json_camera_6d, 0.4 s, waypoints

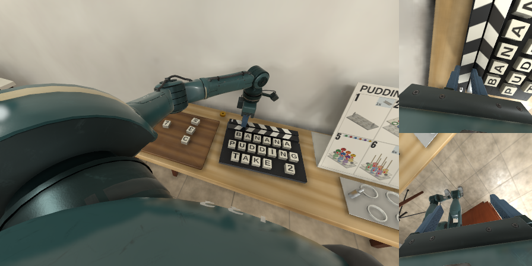R 409 248 130, 0 67 74, 71 52 -47, 110. L 197 -50 685, 1 67 74, -28 71 -65, 26. Base. Head 45 47. Camera 510, 0 -68 -74
{"right": {"position": [0.409, 0.248, 0.130], "rotation": [0.705, -0.522, 0.480, 0.709, 0.523, -0.473], "gripper": 0.110}, "left": {"position": [0.197, -0.050, 0.685], "rotation": [0.961, 0.201, -0.191, -0.278, 0.711, -0.646], "gripper": 0.026}, "base": [0.000, 0.000, 0.000], "head": [0.782, 0.826]}

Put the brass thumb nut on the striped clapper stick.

{"right": {"position": [0.409, 0.248, 0.130], "rotation": [0.705, -0.522, 0.480, 0.709, 0.523, -0.473], "gripper": 0.110}, "left": {"position": [0.197, -0.053, 0.680], "rotation": [0.961, 0.201, -0.191, -0.278, 0.710, -0.647], "gripper": 0.040}, "base": [0.000, 0.000, 0.000], "head": [0.782, 0.826]}
